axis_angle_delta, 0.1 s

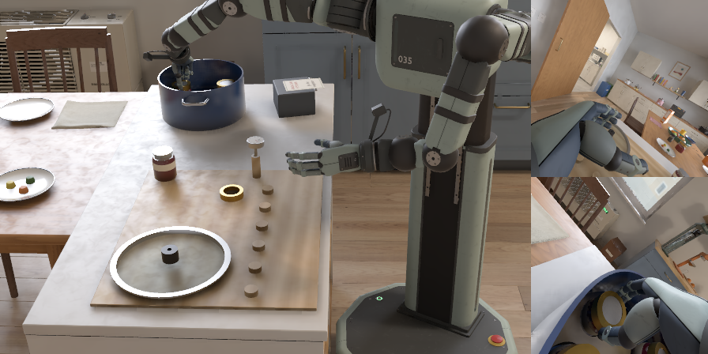R 31 -810 883, 0 -1 -100, -88 -48 1, 49, tips 11 10 104, 20 73 105, 6 71 105, -8 36 47. L 488 -86 1053, -17 -98 -14, -98 17 -1, 71, tips 13 2 104, 18 -81 105, 3 -81 105, -11 -82 102. Base. Camera 1677 671 1792, -71 -51 -49, -56 82 -5

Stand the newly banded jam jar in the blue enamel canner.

right position: -0.1 0.0 0.0; gripper: 4.9; thumb: 0.0 -0.1 0.0; index: 0.0 0.1 0.0; middle: 0.0 0.1 0.0; ring: 0.0 0.0 0.0
left position: 0.0 0.0 0.0; thumb: 0.0 0.1 0.0; index: 0.0 0.0 0.0; middle: 0.0 0.0 0.0; ring: 0.0 -0.1 0.0
base: 0.0 0.0 0.0
